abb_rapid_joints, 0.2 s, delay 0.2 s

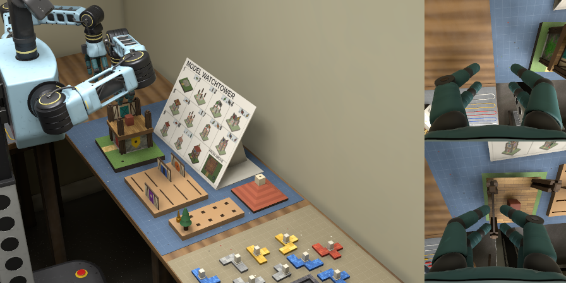R joints 101 -9 -97 82 -78 84 -3, 366 133 174, 0 -3 -100, 4 -100 3, 15, tips 19 -16 131, 19 15 131, -19 16 131, -19 -16 131. L joints 120 91 -113 136 -85 95 -42, 329 320 190, 0 0 -100, 5 -100 0, 50, tips 19 33 131, 19 -33 131, -19 -33 131, -19 33 131. Torso joints 693. Base. Camera -178 -1845 1305, 34 77 -54, 91 -41 0
T_ROB_R: MoveAbsJ [100.8,-8.9,-97.2,81.8,-78.3,84.2,-2.7], vmax, fine, tool0;
T_ROB_R: g_MoveTo 14.9;
T_ROB_R: Set_thumb [18.6,-15.6,130.5];
T_ROB_R: Set_index [18.6,15.5,131.0];
T_ROB_R: Set_middle [-18.6,15.8,131.3];
T_ROB_R: Set_ring [-18.6,-15.6,131.2];
T_ROB_L: MoveAbsJ [119.8,91.4,-112.8,135.8,-85.5,95.3,-42.4], vmax, fine, tool0;
T_ROB_L: g_MoveTo 49.8;
T_ROB_L: Set_thumb [18.6,33.1,131.0];
T_ROB_L: Set_index [18.6,-33.0,131.2];
T_ROB_L: Set_middle [-18.6,-33.1,131.0];
T_ROB_L: Set_ring [-18.6,33.0,130.9];
Set_torso [692.5];
Set_base [0.0,0.0,0.0];

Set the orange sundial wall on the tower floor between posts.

T_ROB_R: MoveAbsJ [103.4,7.4,-97.8,94.5,-77.2,84.1,12.4], vmax, fine, tool0;
T_ROB_R: g_MoveTo 15.6;
T_ROB_R: Set_thumb [18.6,-16.1,130.5];
T_ROB_R: Set_index [18.6,16.0,130.3];
T_ROB_R: Set_middle [-18.6,16.2,131.4];
T_ROB_R: Set_ring [-18.6,-16.0,131.3];
T_ROB_L: MoveAbsJ [119.8,91.3,-112.8,135.9,-85.5,95.3,-42.4], vmax, fine, tool0;
T_ROB_L: g_MoveTo 50.0;
T_ROB_L: Set_thumb [18.6,33.3,131.7];
T_ROB_L: Set_index [18.6,-32.5,131.4];
T_ROB_L: Set_middle [-18.6,-32.4,131.1];
T_ROB_L: Set_ring [-18.6,32.5,131.4];
Set_base [0.0,-0.1,0.0];
